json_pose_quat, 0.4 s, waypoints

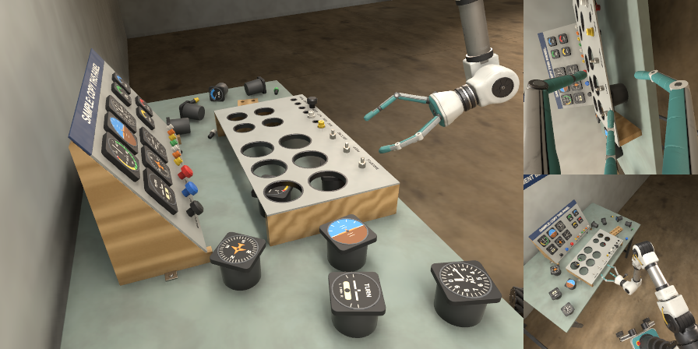R 170 -740 898, 30 -86 -42, 40 51 -76, 104, tips 0 -59 199, 50 29 199, -51 29 200. Base. Camera 1128 -684 1392, -79 -31 -53, -32 94 -8
{"arm": {"position": [0.170, -0.740, 0.898], "rotation": [0.241, 0.102, 0.835, -0.483], "gripper": 0.104, "thumb": [0.000, -0.059, 0.199], "index": [0.050, 0.029, 0.199], "middle": [-0.051, 0.029, 0.200]}, "base": [0.000, 0.000, 0.000]}

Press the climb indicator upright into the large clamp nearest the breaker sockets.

{"arm": {"position": [0.194, -0.720, 0.882], "rotation": [0.196, -0.157, 0.797, -0.550], "gripper": 0.105, "index": [0.050, 0.029, 0.200], "middle": [-0.051, 0.030, 0.200]}}
